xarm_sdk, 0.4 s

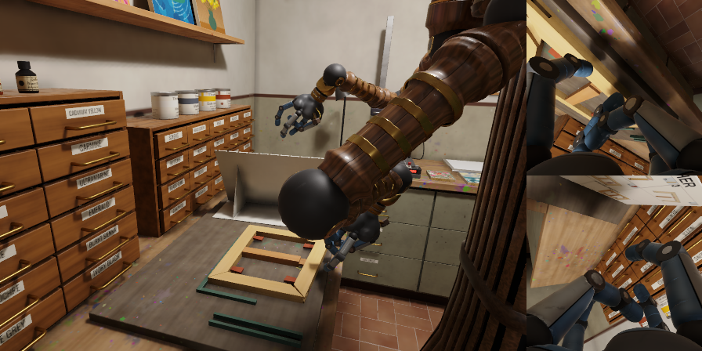R 586 -392 1207, 59 -17 -79, 76 -22 61, 6, tips 0 34 122, 35 0 179, 0 60 179, -35 0 179. L 362 32 936, 50 -1 -87, -87 1 -50, 0, tips 0 -33 118, 54 0 179, 0 5 157, -62 0 179. Base. Camera 331 886 1423, 26 -92 -29, -96 -28 2
right.set_servo_cartesian([585.9, -392.3, 1206.7, 142.1, -0.1, 73.6])
right.set_gripper_position(25)
right.move_thumb(0.0, 34.2, 121.7)
right.move_index(34.9, 0.1, 179.1)
right.move_middle(0.0, 59.7, 178.8)
right.move_ring(-34.7, 0.4, 178.6)
left.set_servo_cartesian([361.9, 32.1, 936.4, -150.2, -0.3, -90.8])
left.set_gripper_position(0)
left.move_thumb(0.0, -32.6, 117.6)
left.move_index(53.6, 0.4, 179.3)
left.move_middle(-0.2, 5.2, 156.6)
left.move_ring(-62.1, 0.2, 179.0)
base.move(0.0, 0.0, 0.0)

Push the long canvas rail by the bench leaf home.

right.set_servo_cartesian([586.0, -392.4, 1206.6, 142.1, 0.0, 73.6])
right.set_gripper_position(27)
right.move_thumb(0.0, 34.2, 121.2)
right.move_index(35.2, -0.1, 178.3)
right.move_middle(0.0, 59.7, 179.0)
right.move_ring(-35.3, 1.0, 178.5)
left.set_servo_cartesian([364.6, 32.5, 913.3, -150.2, -0.3, -90.8])
left.move_thumb(0.0, -34.4, 121.3)
left.move_index(67.3, 0.4, 179.1)
left.move_middle(-0.2, 14.8, 148.9)
left.move_ring(-67.4, 0.3, 179.2)
base.move(0.2, 0.1, 0.0)
